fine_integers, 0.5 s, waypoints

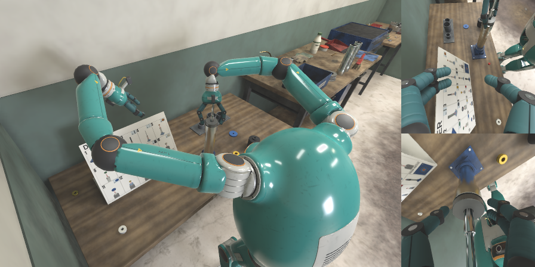R 426 62 302, -30 9 -95, -35 -94 2, 70, tips 0 -44 145, 12 43 147, -12 43 147. L 495 368 409, 4 -64 -77, -100 -8 1, 57, tips 0 37 136, 12 -37 137, -12 -37 137. Base. Camera -243 507 921, 65 -38 -66, -47 -88 5
42647,6172,30203,-30144,5530,4848,6986,0,-4395,14520,1151,4298,14670,-1152,4304,14707,49537,36779,40902,18962,-17504,6813,5719,0,3737,13573,1151,-3703,13686,-1152,-3680,13697,0,0,0

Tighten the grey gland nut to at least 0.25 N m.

42472,6374,30194,-29969,-11899,4632,7055,0,-4414,14520,1152,4333,14592,-1152,4328,14702,49431,36817,40965,18957,-17505,6829,5713,0,3745,13569,1152,-3694,13695,-1151,-3671,13706,-3,-2,1
